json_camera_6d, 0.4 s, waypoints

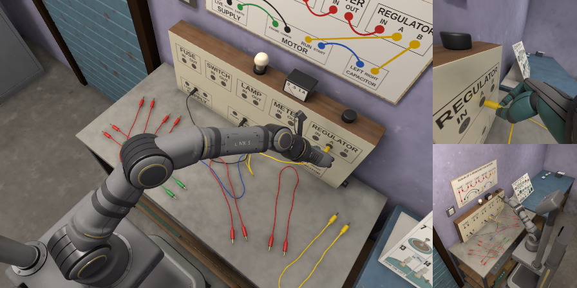R 306 34 845, 40 0 92, 76 56 -33, 0, tips 12 32 104, 14 45 105, 6 37 60. Base. Camera 1739, 0 -51 -86
{"arm": {"position": [0.306, 0.034, 0.845], "rotation": [0.510, -0.830, -0.225, 0.760, 0.557, -0.334], "gripper": 0.000, "thumb": [0.012, 0.032, 0.104], "index": [0.014, 0.045, 0.105], "middle": [0.006, 0.037, 0.060]}, "base": [0.000, 0.000, 0.000]}

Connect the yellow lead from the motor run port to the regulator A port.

{"arm": {"position": [0.308, 0.017, 0.850], "rotation": [0.503, -0.834, -0.225, 0.766, 0.551, -0.331], "gripper": 0.000, "thumb": [0.016, 0.055, 0.094], "index": [0.019, 0.023, 0.093], "middle": [0.006, 0.037, 0.056]}, "base": [0.000, 0.000, 0.001]}
